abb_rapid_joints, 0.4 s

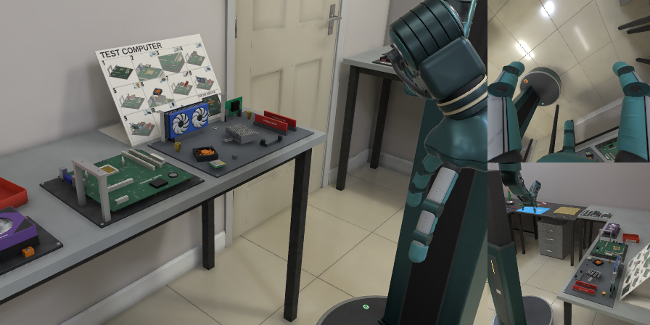R joints -26 46 71 45 -114 99, 516 292 252, 5 3 -100, 58 -81 0, 148, tips 0 -84 153, 73 42 153, -73 42 153. Torso joints 777. Base. Camera 1042 530 579, -56 -71 -43, -79 61 2
MoveAbsJ [-25.9,46.1,71.3,44.6,-114.1,99.4], vmax, fine, tool0;
g_MoveTo 147.8;
Set_thumb [0.0,-84.1,152.5];
Set_index [72.7,42.0,152.6];
Set_middle [-72.7,42.0,152.6];
Set_torso [776.7];
Set_base [0.0,0.0,0.0];

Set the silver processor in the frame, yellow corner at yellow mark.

MoveAbsJ [-26.1,45.7,72.3,44.7,-114.4,99.9], vmax, fine, tool0;
Set_base [98.3,-0.1,0.0];
